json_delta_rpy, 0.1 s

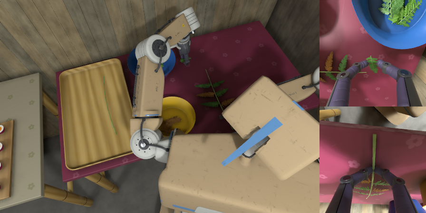R 339 7 17, 35 23 -91, -54 84 0, 0, tips 0 -7 146, 0 9 146. L 551 251 112, 11 -6 -99, 83 55 6, 18, tips 0 18 146, 0 -17 147. Base. Camera -167 151 949, 46 16 -88, 23 -97 -6

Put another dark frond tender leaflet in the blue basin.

{"left": {"position": {"x": -0.9, "y": 23.8, "z": 2.8}, "rotation": {"roll": 0.9, "pitch": -0.3, "yaw": -0.9}, "grip": 0.03}}
